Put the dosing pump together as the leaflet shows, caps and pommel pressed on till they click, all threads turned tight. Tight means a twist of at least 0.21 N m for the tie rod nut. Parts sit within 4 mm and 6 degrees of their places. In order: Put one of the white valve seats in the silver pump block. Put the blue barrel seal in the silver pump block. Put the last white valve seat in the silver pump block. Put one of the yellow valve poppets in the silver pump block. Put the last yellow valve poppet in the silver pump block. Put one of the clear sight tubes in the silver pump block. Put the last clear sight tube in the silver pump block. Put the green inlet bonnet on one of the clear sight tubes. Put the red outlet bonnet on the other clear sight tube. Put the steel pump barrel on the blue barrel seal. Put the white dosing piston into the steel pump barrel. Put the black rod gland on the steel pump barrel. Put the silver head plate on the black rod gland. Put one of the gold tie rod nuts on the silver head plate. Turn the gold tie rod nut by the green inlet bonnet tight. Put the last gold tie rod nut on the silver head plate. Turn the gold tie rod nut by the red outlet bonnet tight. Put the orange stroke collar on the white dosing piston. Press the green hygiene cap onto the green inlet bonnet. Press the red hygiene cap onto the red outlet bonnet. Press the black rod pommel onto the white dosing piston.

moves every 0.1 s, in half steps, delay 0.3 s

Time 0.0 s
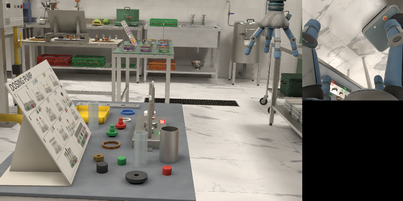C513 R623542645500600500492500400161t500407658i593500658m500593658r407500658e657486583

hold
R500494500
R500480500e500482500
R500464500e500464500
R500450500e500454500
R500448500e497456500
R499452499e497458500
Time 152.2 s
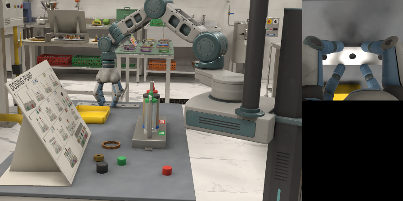C513 R459608690500600500565500424057t500462655i537500656m500538656r462500656e511502663

R501496499
R501482499
R500462500
R500444500
R499428501e524474491
R499416501
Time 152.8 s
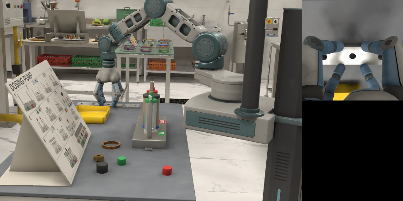C513 R459605690500600500565500424057t500462655i537500656m500538656r462500656e513500662

R501406501
R503402497
R503400492500502500500
R508404482500508500500
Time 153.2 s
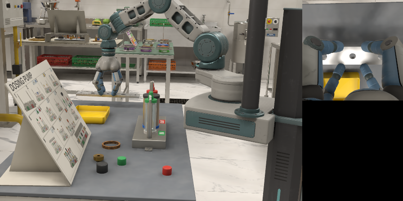C513 R459592690500600500565500424057t500462655i537500656m500538656r462500656e517495661

R518416464500518500500
R526430446499524499500
R532452435499530499500
R535474429500534500500
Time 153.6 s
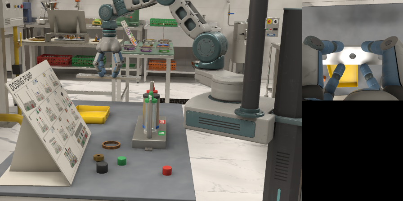C513 R460572689499600500563501423057t500462655i538500656m500538656r462500656e522487657

R536486425499534499500
R536486425499534499500
R535488426499534499500
R535488426499534499500
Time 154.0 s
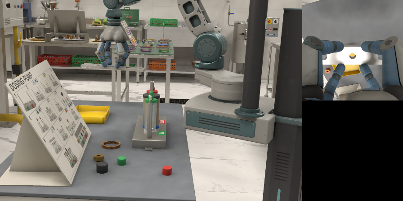C513 R466561676499600501545501411057t500462655i538500656m500538656r462500656e532479649

R535488426499532499500
R536488425499532499500
R536488425499534499500
R535486426500534500500
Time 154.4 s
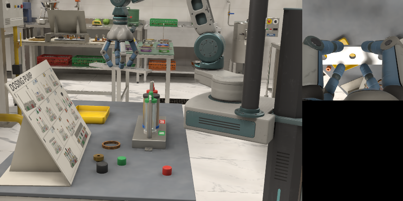C513 R475559658499600501518501402057t500462655i538500656m500538657r462500656e544473640

R534488425500534500500
R536488425497534500500
R536488425497532500500
R535486426499532499500e530498502
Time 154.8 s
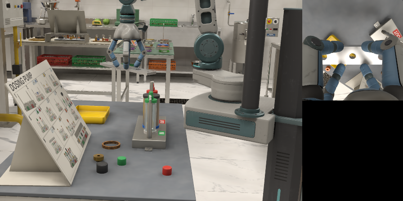C513 R482556642499600501492501400057t500462655i538500656m500538657r462500656e553471636

R534488425499534499500
R535488426499534499500
R535488426499532499500
R534486425499532499500
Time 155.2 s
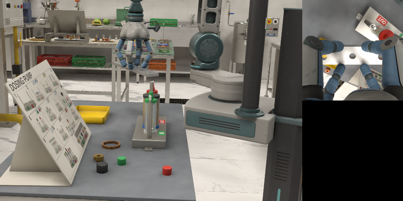C513 R490554626499600501468501405057t500462655i538500656m500538657r462500656e561471636

R536488425497534500500
R535488426497534500500
R532488432499530499500
R528494439499526499500
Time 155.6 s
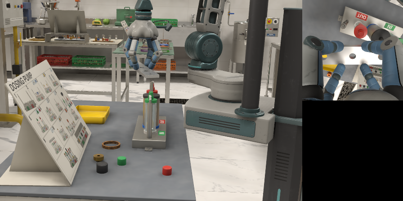C513 R497552613499600501448501415057t500462655i538500656m500538657r462500656e563472637

R520512454499518499500
R514528474499510499500
R506532489499504499500
R502524496
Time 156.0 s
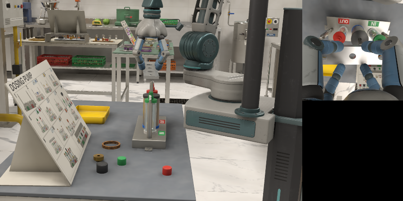C513 R504551597499600501428500431057t500462655i538500656m500538657r462500656e561473640

R499512499
R500502500
hold
hold
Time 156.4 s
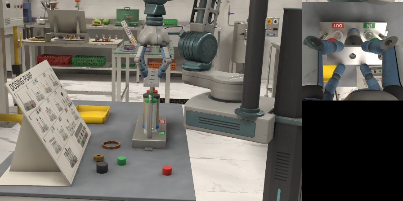C513 R505557595500600501426500433057t500462655i538500656m500538657r462500656e559473639

R500500500
R497502500497500500500
R497504500
R499506499
R500508500
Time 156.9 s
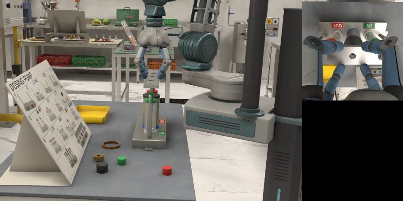C513 R505557595500600500426500433057t500462655i538500656m500538657r462500656e560473638

R500508500
R500508500499500501500
R500508500
R501508501
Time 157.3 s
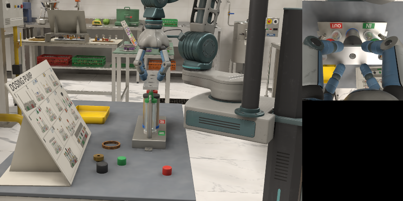C513 R505559595500600499426500433057t500462655i538500656m500538657r462500656e559472638

R500508500
R500508500
R500508500
R500508500
